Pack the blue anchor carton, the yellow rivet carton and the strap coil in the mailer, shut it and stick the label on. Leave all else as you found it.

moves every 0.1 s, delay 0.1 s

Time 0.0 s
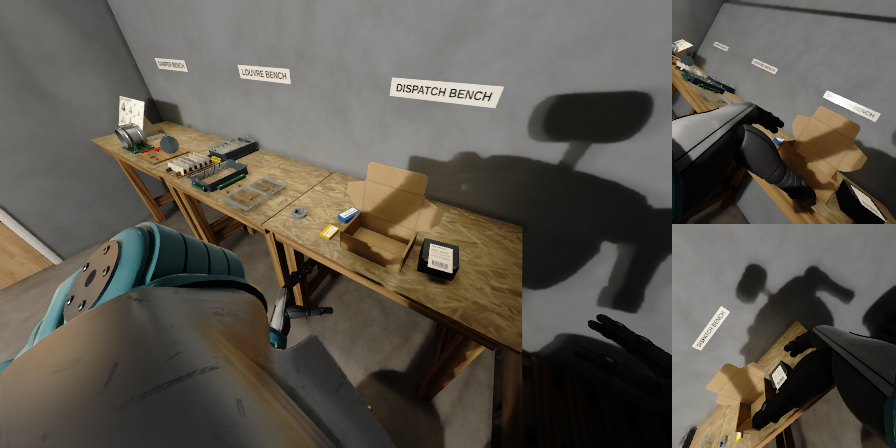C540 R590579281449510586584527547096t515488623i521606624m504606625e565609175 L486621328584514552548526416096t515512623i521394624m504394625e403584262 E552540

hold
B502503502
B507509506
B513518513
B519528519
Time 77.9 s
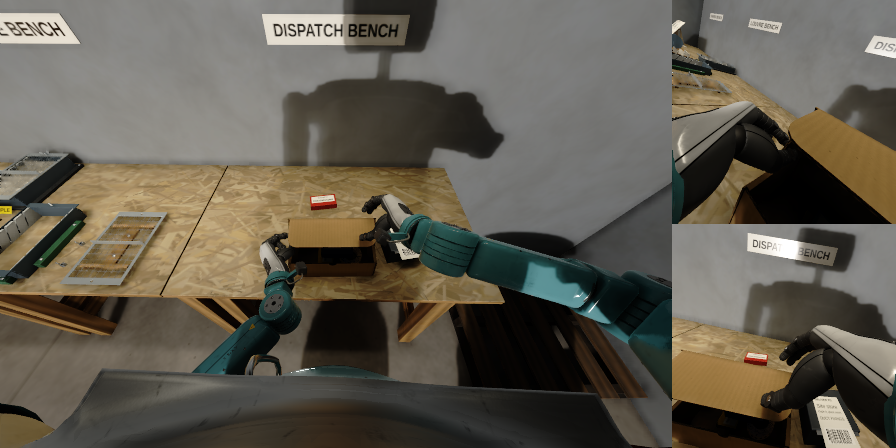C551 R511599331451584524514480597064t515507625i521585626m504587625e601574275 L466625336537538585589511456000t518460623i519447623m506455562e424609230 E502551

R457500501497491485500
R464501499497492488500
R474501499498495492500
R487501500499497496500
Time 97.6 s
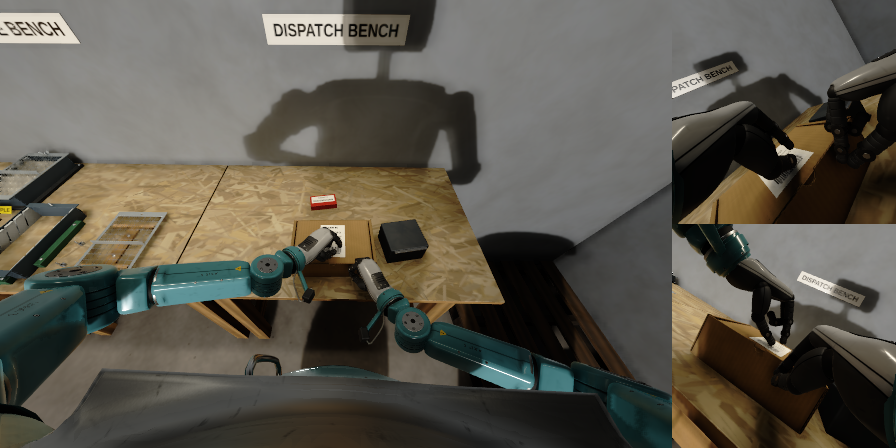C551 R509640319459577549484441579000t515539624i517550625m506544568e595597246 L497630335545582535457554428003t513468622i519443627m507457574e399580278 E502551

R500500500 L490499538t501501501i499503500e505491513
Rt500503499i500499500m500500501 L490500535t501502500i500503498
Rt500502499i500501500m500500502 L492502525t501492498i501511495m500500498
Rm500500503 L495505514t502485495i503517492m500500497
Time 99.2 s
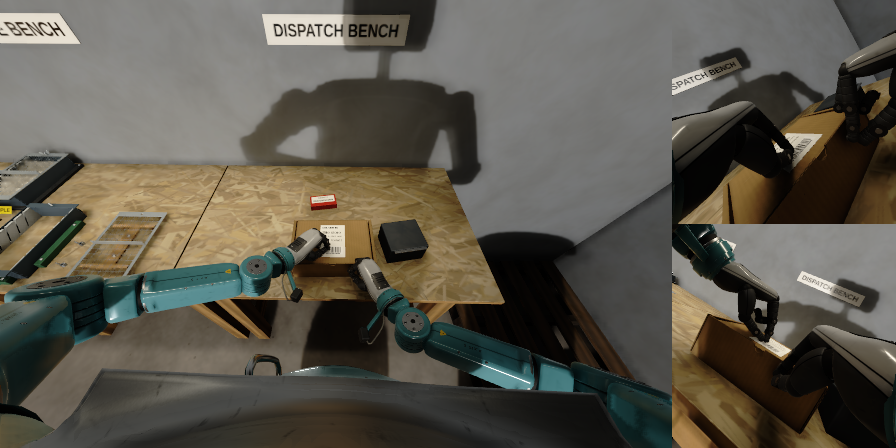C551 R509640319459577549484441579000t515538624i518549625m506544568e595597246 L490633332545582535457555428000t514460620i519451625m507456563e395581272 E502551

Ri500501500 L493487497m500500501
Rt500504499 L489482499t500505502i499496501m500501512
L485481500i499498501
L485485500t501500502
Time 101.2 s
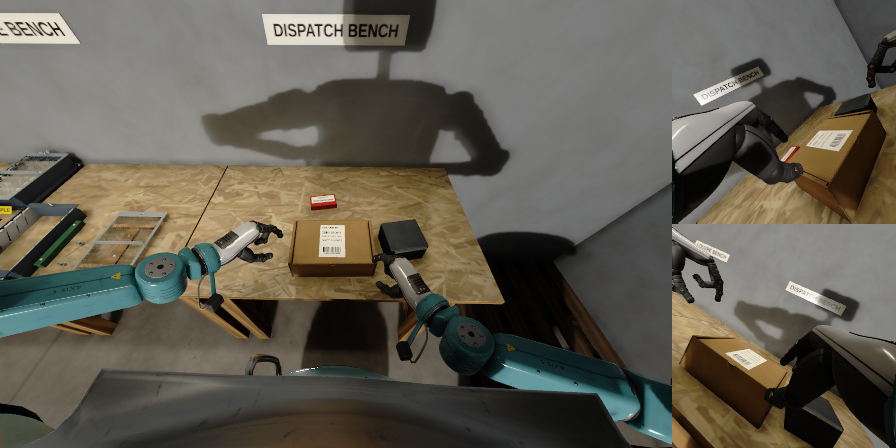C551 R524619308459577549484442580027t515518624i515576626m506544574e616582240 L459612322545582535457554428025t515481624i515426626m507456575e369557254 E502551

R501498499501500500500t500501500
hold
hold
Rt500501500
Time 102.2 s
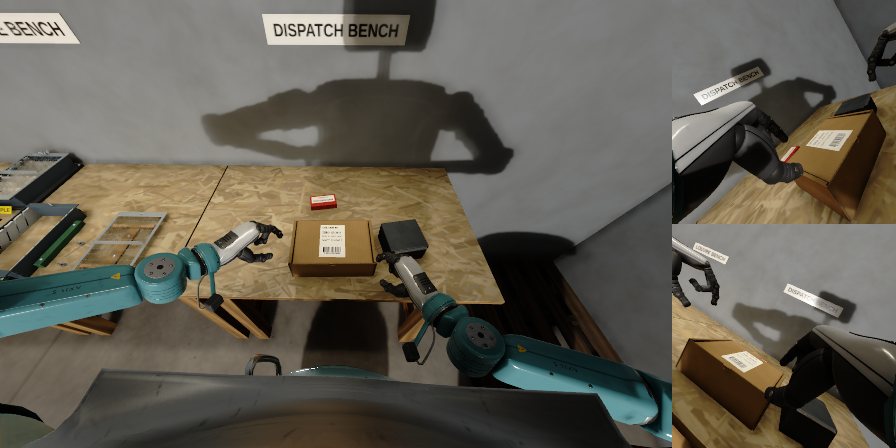C551 R525617308459577549484441579025t515519624i515574626m506544574e616582239 L459612322545582535457554428025t515481624i515426626m507456575e370557254 E502551

done
